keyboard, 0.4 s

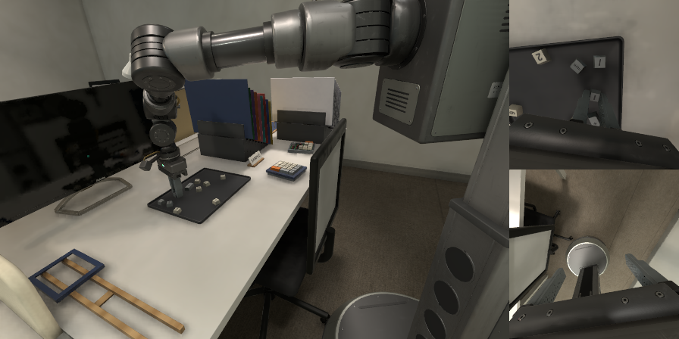R 589 150 833, 0 100 0, 100 0 7, 110. L -284 417 723, 0 100 0, -68 0 73, 18. Camera 1184, -3 43 90, 100 6 0

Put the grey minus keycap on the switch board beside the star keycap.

L> d24 r35 w1 q1 x3
